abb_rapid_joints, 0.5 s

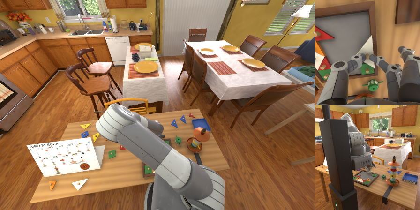R joints -71 58 -38 129 87 33 -59, 388 213 76, 6 0 -100, 100 7 6, 7, tips 0 -16 175, 30 94 176, 0 15 178, -30 98 175. Torso joints 865. Base. Camera 18 165 992, 66 7 -75, 11 -99 0
MoveAbsJ [-71.3,58.1,-37.7,128.6,87.0,33.4,-58.5], vmax, fine, tool0;
g_MoveTo 7.3;
Set_thumb [0.0,-15.6,175.4];
Set_index [30.3,94.0,175.9];
Set_middle [0.0,15.0,177.7];
Set_ring [-30.3,97.9,175.3];
Set_torso [865.2];
Set_base [0.0,0.0,0.0];

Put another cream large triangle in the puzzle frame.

MoveAbsJ [-70.6,60.1,-36.5,127.6,89.4,33.5,-60.1], vmax, fine, tool0;
g_MoveTo 0.0;
Set_thumb [0.0,-5.8,171.3];
Set_index [30.3,94.1,175.8];
Set_middle [0.0,-0.7,171.6];
Set_base [0.2,0.0,0.0];
